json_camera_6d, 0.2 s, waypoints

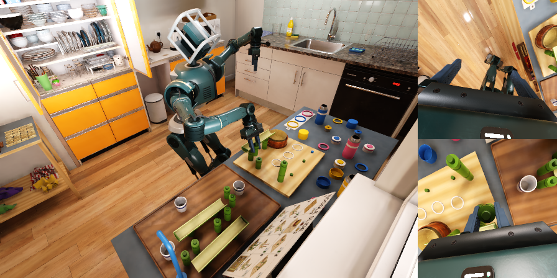R 238 48 1060, 28 90 32, -82 40 -41, 30. L 308 -497 1422, 7 79 61, -5 62 -79, 110. Base. Camera 896, -6 -78 -62
{"right": {"position": [0.238, 0.048, 1.060], "rotation": [0.502, 0.149, -0.852, -0.819, 0.399, -0.413], "gripper": 0.030}, "left": {"position": [0.308, -0.497, 1.422], "rotation": [0.997, -0.024, -0.080, -0.048, 0.616, -0.786], "gripper": 0.110}, "base": [0.000, 0.000, 0.000]}

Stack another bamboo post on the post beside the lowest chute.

{"right": {"position": [0.265, 0.042, 1.082], "rotation": [0.508, 0.152, -0.848, -0.815, 0.405, -0.415], "gripper": 0.024}, "left": {"position": [0.308, -0.496, 1.422], "rotation": [0.997, -0.023, -0.079, -0.048, 0.616, -0.787], "gripper": 0.110}, "base": [0.000, 0.000, 0.000]}
